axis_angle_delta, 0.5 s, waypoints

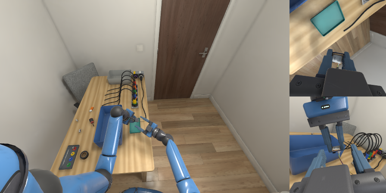R 530 102 248, 48 88 -3, 77 -41 48, 62. L 557 155 234, 41 -26 -88, 78 -41 48, 27. Base. Camera 110 10 943, 70 9 -71, 13 -99 0

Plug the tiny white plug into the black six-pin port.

right position: 1.7 1.5 -1.3; rotation: -0.99 -0.16 0.01 1.0; gripper: 2.0
left position: 0.0 0.0 0.0; gripper: 0.0
base: 0.0 0.0 0.0
